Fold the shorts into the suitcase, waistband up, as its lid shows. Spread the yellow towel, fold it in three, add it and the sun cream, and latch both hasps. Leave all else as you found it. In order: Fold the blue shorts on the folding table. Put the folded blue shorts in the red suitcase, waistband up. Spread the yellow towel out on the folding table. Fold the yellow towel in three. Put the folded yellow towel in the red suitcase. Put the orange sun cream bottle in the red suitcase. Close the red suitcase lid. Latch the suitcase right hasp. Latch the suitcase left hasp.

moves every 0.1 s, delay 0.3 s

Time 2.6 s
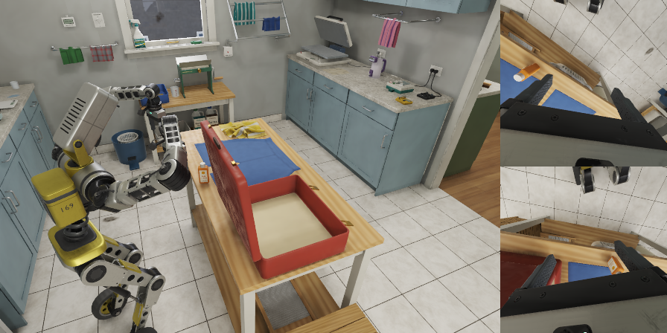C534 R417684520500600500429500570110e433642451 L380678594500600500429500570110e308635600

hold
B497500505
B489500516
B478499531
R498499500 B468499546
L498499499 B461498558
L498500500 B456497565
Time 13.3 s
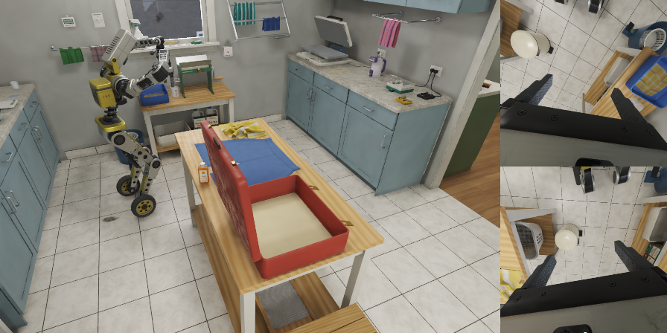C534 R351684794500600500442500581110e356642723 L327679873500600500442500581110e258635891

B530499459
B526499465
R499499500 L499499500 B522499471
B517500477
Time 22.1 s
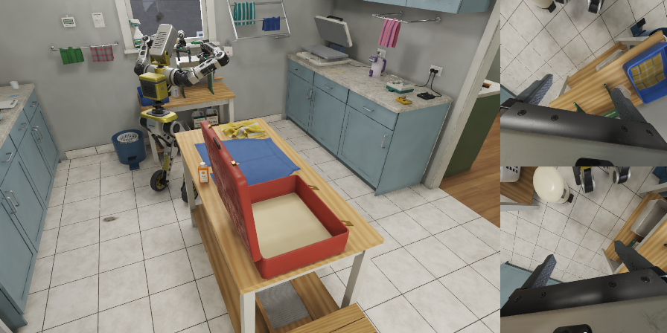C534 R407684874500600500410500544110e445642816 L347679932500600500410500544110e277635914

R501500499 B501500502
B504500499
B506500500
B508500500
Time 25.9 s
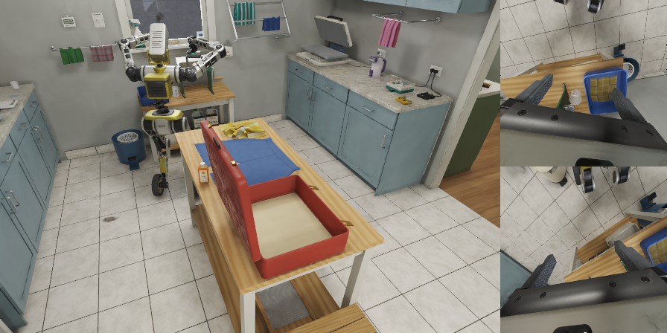C534 R373684909500600500400500498110e432642876 L293679934500600500400500498110e238635884

B500500534
L501500500 B500500521
R501500500 B501500508
L502500501 B508500501
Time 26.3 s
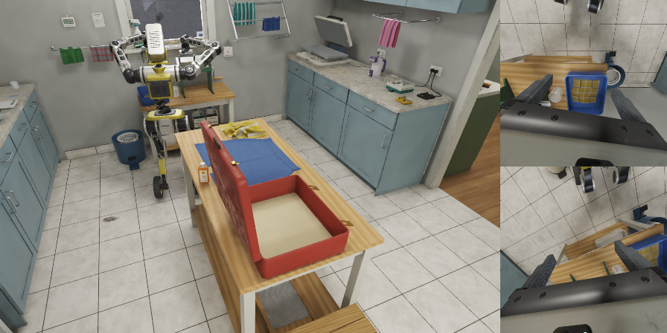C534 R358684916500600500402500481110e423642891 L275679927500600500402500481110e229635871

R501500500 B521500499
B536500500
B548500500
B555500500
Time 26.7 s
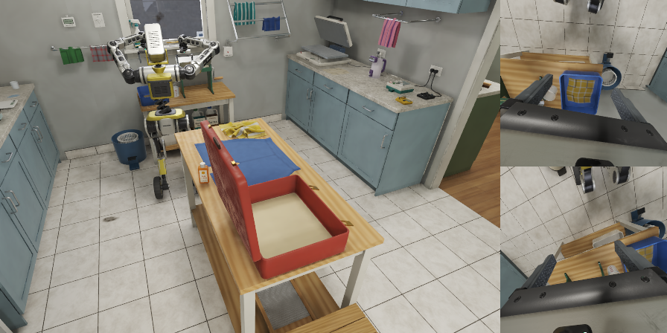C534 R355684918500600500402500479110e422642896 L273678928500600500402500479110e228635874

B557500500
B554500500
B546500500
B535500500
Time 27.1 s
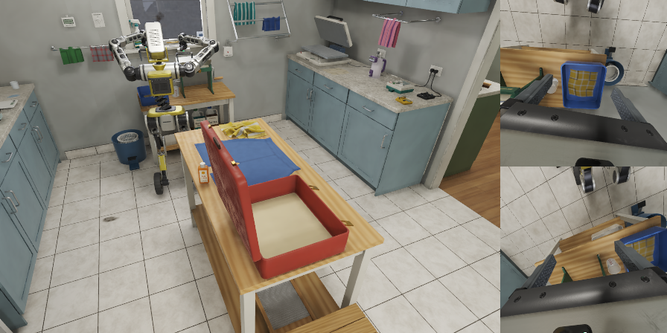C534 R351684937500600500402500479110e418642912 L269679946500600500402500479110e225635890

B521500500
B507500499
B500500495
B499500488
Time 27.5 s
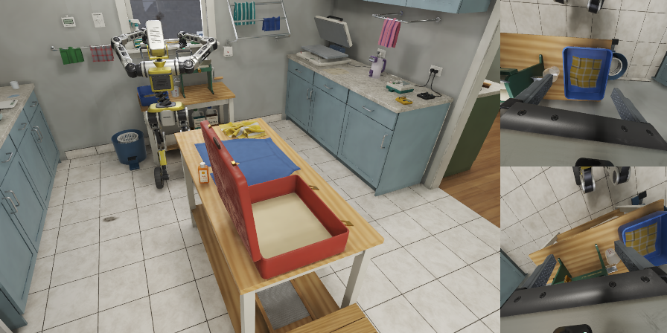C534 R347684959500600500402500479110e413642935 L264679968500600500402500479110e220635912

B501500480
B503500473
R501500500 B504500466
B504500459
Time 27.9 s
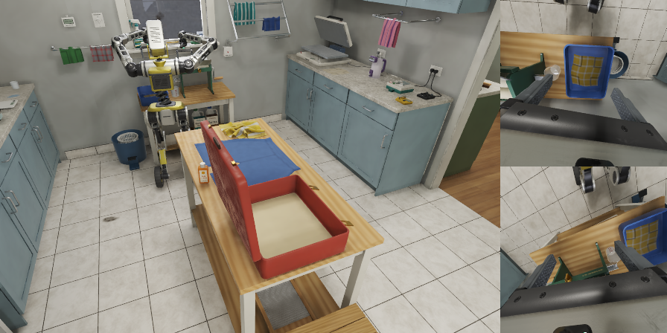C534 R349684958500600500402500482110e416642931 L267679970500600500402500482110e222635916

L501500500 B504500452
B505500447
B506499441
B506499436
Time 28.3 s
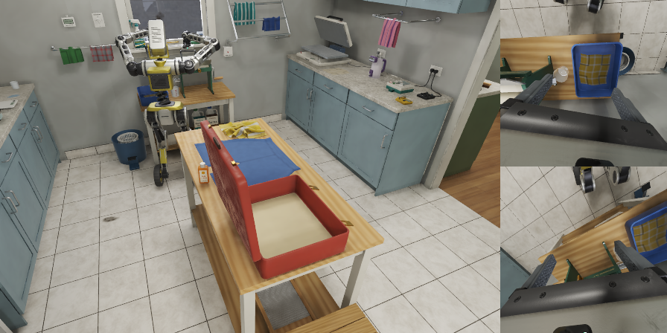C534 R359684955500600500400500493110e423642920 L279679976500600500400500493110e229635928

L501500500 B506500432
R501500499 B506500428
B507500424
B507499422
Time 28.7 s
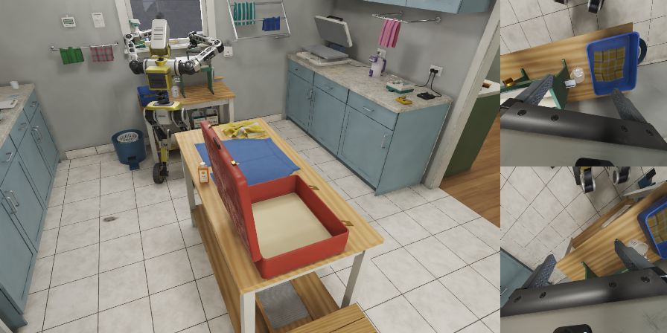C534 R376684948500600500401500512110e432642901 L301679984500600500401500512110e243635947

R500500500 B507499420
B507499419
B507500418
B508500418
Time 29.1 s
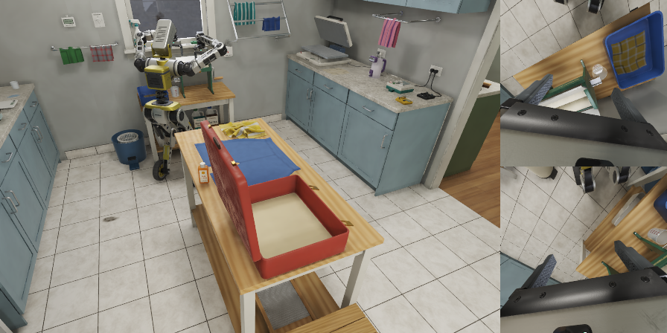C534 R394684934500600500406500535110e438642875 L329679987500600500406500535110e265635965

B508500419
L501500500 B507499421
B506499424
B506499426
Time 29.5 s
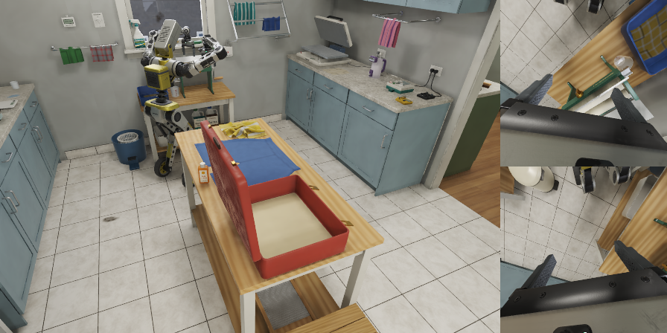C534 R409684916500600500418500557110e437642847 L360679983500600500418500557110e292635978

B507500429
B506500434
L499500501 B506500439
B505500444
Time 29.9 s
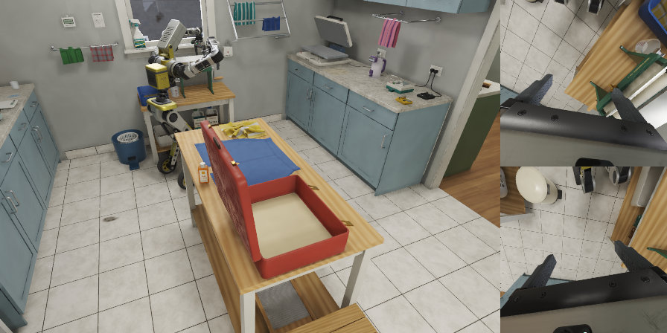C534 R418684898500600500431500573110e432642828 L384679973500600500431500573110e313635982

B504500449
B504500455
B504500462
R500500501 B503500469
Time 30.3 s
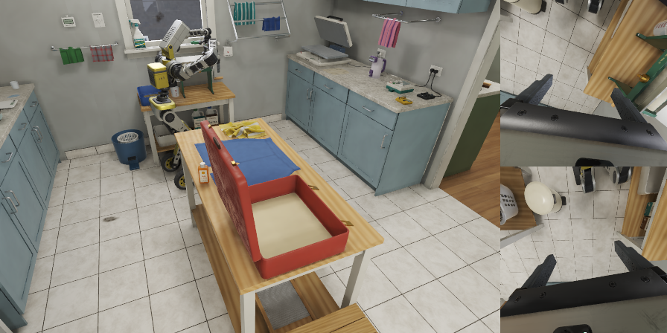C534 R423684880500600500447500585110e423642809 L403679961500600500447500585110e335635983

B502500477
B501500484
R500500501 L499500501 B501500491
B502500497
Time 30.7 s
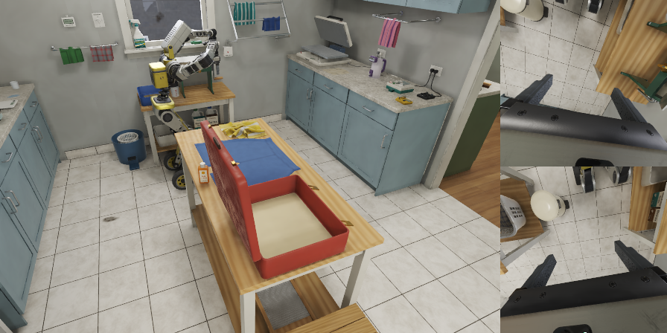C534 R424684868500600500458500591110e414642797 L415679951500600500458500591110e351635981

L500500501 B506500500
B513500501
B521500500
B529500500
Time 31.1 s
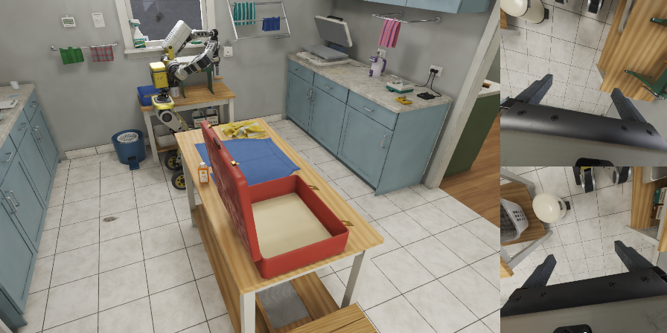C534 R424684866500600500460500592110e413642796 L417679949500600500460500592110e353635981

B536500500
B542500500
B547499499
B553499500
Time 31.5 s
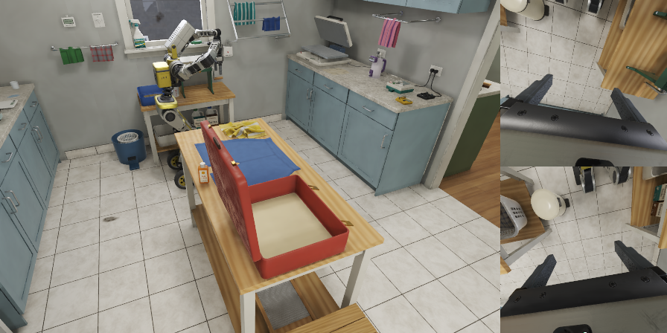C534 R432684869500600500460500592110e421642799 L425678952500600500460500592110e361635984

B558500500
B561501500
B564500500
B567500500
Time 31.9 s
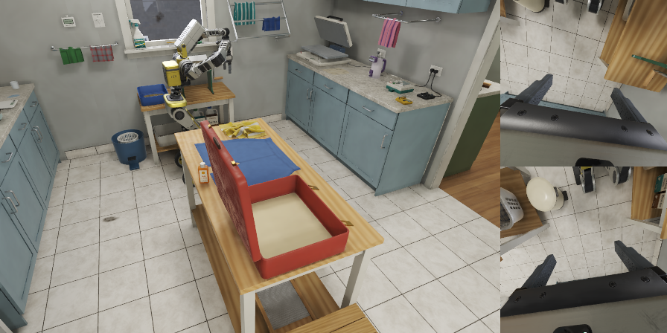C534 R454684879500600500460500592110e446642810 L447678961500600500460500592110e386635995

B569500500
B570500500
B571500500
B570500500
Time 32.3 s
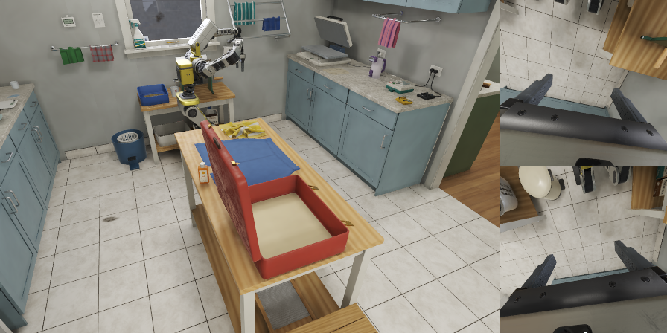C534 R481684890500600500460500592110e473642822 L474679973500600500460500592110e413635999

B568500500
B565500499
B563500499
B559500500
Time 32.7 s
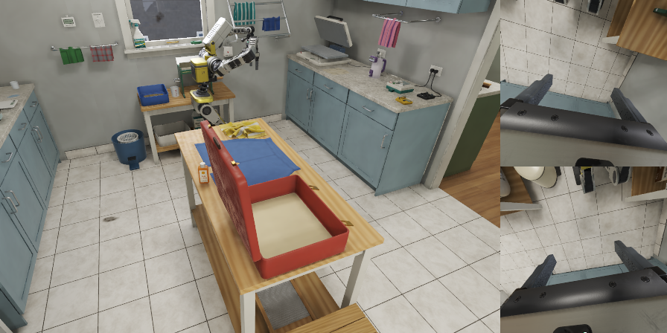C534 R509684903500600500460500592110e502642834 L503679986500600500460500592110e442635999

B555500500
B550500500
B544500500
B537500500
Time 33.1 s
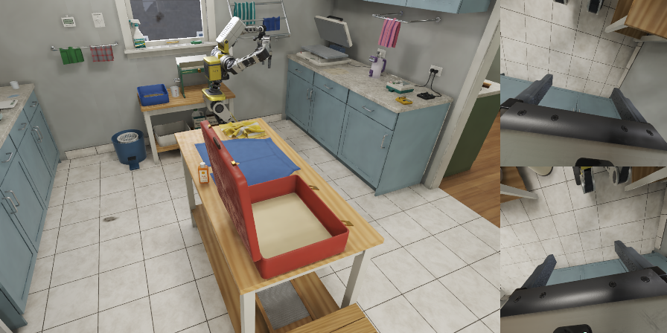C534 R535684914500600500460500592110e526642844 L528679997500600500460500592110e467635999

B531500500
B524500500
B517500500
B510500500
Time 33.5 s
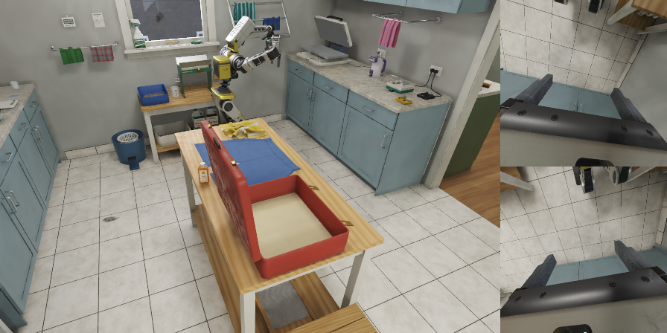C534 R550684920500600500460500592110e539642850 L543679999500600500460500592110e480635999

B504500499
B503500495
B507500489
B514500482
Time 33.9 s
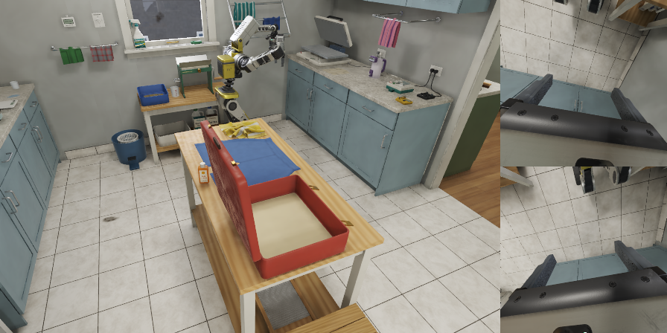C534 R558684924500600500460500592110e547642853 L551679999500600500460500592110e487635999

B519499475
B524499469
R500500499 L501500499 B528499463
B532499457
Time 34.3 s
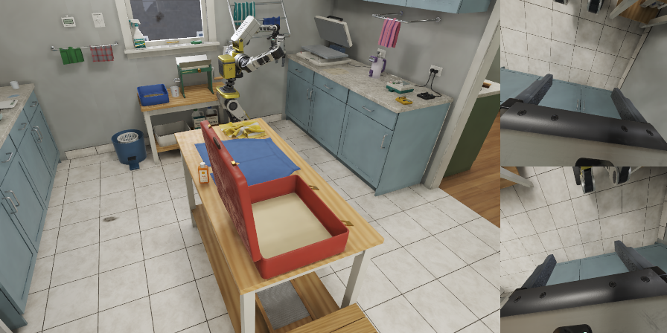C534 R561684921500600500464500593110e547642851 L557679999500600500464500593110e498635999

B536499451
L500500499 B540498446
B544497441
B547497437
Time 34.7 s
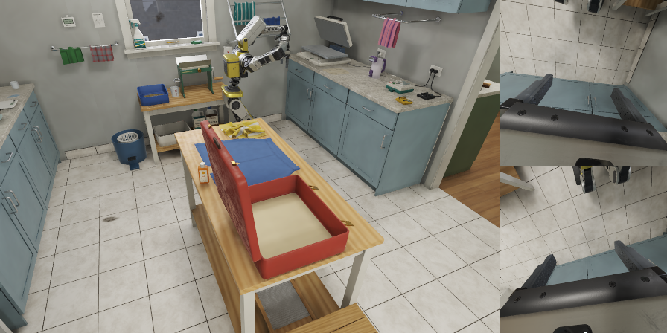C534 R571684913500600500476500597110e549642844 L578679996500600500476500597110e524635999

B549497433
R500500499 B552497429
L500500499 B555496426
B557496423
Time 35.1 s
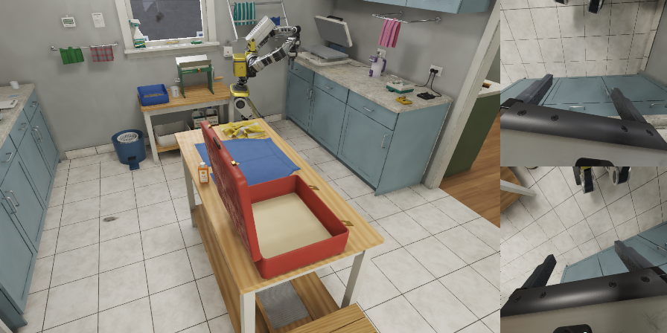C534 R582684900500600500492500600110e549642837 L602679981500600500492500600110e552635999

B558496421
B560496419
B561495418
B561495417
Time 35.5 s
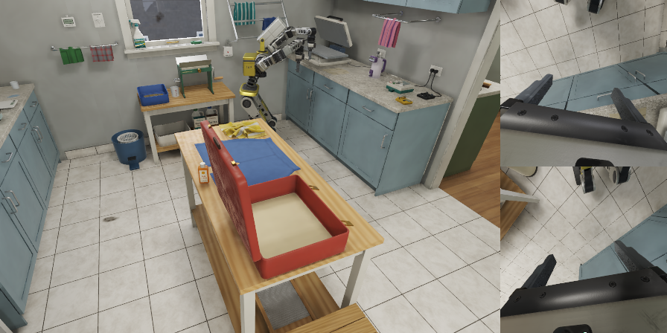C534 R595684877500600500518500598110e547642823 L635679949500600500518500598110e605635999

B561495417
R499500500 B561495417
B560495419
B559496420
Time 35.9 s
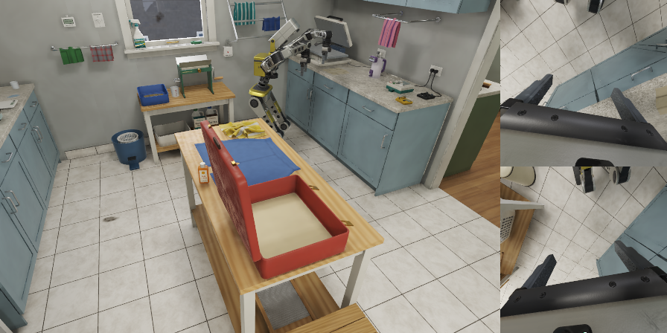C534 R602684851500600500542500591110e541642811 L659679911500600500542500591110e645635975

B557496422
B555496425
B553496428
B551497431
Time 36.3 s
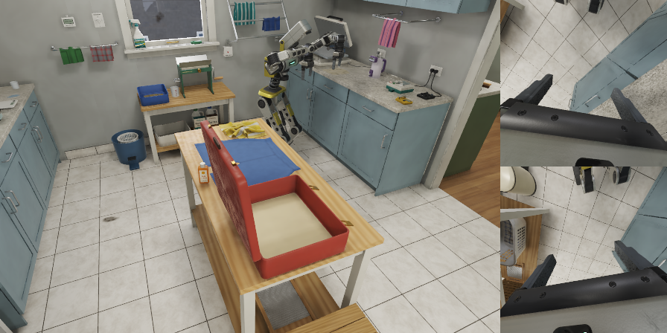C534 R602684825500600500563500577110e534642801 L673679869500600500563500577110e675635935

B548497435
B544498440
B541498445
B537498450
